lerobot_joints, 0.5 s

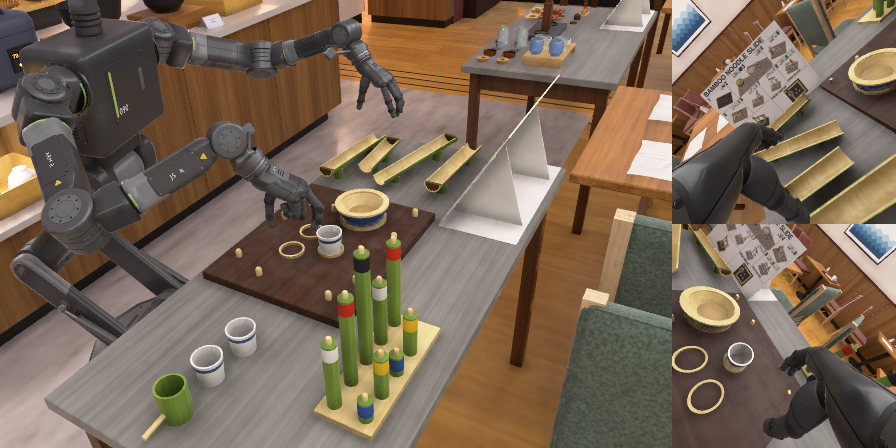R joints 59 45 -48 101 49 -76 30, 559 -217 157, 0 0 -100, 98 22 0, 72, tips 15 3 125, 24 90 125, 6 90 125, -10 40 66, -21 39 60. L joints 60 47 -35 77 64 -74 -7, 609 353 175, 0 0 -100, -93 36 0, 96, tips 15 12 123, 21 -106 124, 4 -106 125, -13 -107 122, -28 -104 102. Torso joints 255. Base. Camera 961 -1163 801, -26 80 -54, 96 27 -6
{"right_j1.pos": 59.2, "right_j2.pos": 44.7, "right_j3.pos": -48.4, "right_j4.pos": 101.3, "right_j5.pos": 49.4, "right_j6.pos": -76.5, "right_j7.pos": 30.4, "right_grip.pos": 75, "right_thumb_x.pos": 14.8, "right_thumb_y.pos": 3.4, "right_thumb_z.pos": 124.6, "right_index_x.pos": 23.6, "right_index_y.pos": 90.3, "right_index_z.pos": 125.4, "right_middle_x.pos": 6.0, "right_middle_y.pos": 90.2, "right_middle_z.pos": 125.3, "right_ring_x.pos": -10.0, "right_ring_y.pos": 40.4, "right_ring_z.pos": 66.0, "right_little_x.pos": -21.1, "right_little_y.pos": 39.2, "right_little_z.pos": 59.6, "left_j1.pos": 59.8, "left_j2.pos": 46.8, "left_j3.pos": -34.6, "left_j4.pos": 77.2, "left_j5.pos": 64.2, "left_j6.pos": -73.6, "left_j7.pos": -7.2, "left_grip.pos": 100, "left_thumb_x.pos": 15.0, "left_thumb_y.pos": 12.0, "left_thumb_z.pos": 123.1, "left_index_x.pos": 21.1, "left_index_y.pos": -105.7, "left_index_z.pos": 124.2, "left_middle_x.pos": 4.0, "left_middle_y.pos": -106.2, "left_middle_z.pos": 125.3, "left_ring_x.pos": -12.5, "left_ring_y.pos": -106.9, "left_ring_z.pos": 121.5, "left_little_x.pos": -28.1, "left_little_y.pos": -104.4, "left_little_z.pos": 102.2, "t1.pos": 255.3, "forward.pos": 0.0, "left.pos": 0.0, "turn_left.pos": 0.0}

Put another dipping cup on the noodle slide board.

{"right_j1.pos": 50.3, "right_j2.pos": 65.4, "right_j3.pos": -41.4, "right_j4.pos": 97.9, "right_j5.pos": 74.3, "right_j6.pos": -62.3, "right_j7.pos": 0.0, "right_grip.pos": 75, "right_thumb_x.pos": 14.9, "right_thumb_y.pos": 4.1, "right_thumb_z.pos": 124.6, "right_index_x.pos": 23.6, "right_index_y.pos": 89.8, "right_index_z.pos": 125.4, "right_middle_x.pos": 6.4, "right_middle_y.pos": 89.6, "right_middle_z.pos": 125.3, "right_ring_x.pos": -10.0, "right_ring_y.pos": 39.9, "right_ring_z.pos": 66.2, "right_little_x.pos": -20.7, "right_little_y.pos": 38.7, "right_little_z.pos": 59.7, "left_j1.pos": 59.8, "left_j2.pos": 46.7, "left_j3.pos": -34.6, "left_j4.pos": 77.0, "left_j5.pos": 64.2, "left_j6.pos": -73.6, "left_j7.pos": -7.3, "left_grip.pos": 100, "left_thumb_x.pos": 15.0, "left_thumb_y.pos": 12.0, "left_thumb_z.pos": 123.1, "left_index_x.pos": 21.1, "left_index_y.pos": -105.7, "left_index_z.pos": 124.2, "left_middle_x.pos": 4.0, "left_middle_y.pos": -106.2, "left_middle_z.pos": 125.3, "left_ring_x.pos": -12.6, "left_ring_y.pos": -106.9, "left_ring_z.pos": 121.5, "left_little_x.pos": -28.2, "left_little_y.pos": -104.4, "left_little_z.pos": 102.2, "t1.pos": 255.3, "forward.pos": 0.0, "left.pos": 0.0, "turn_left.pos": 0.0}
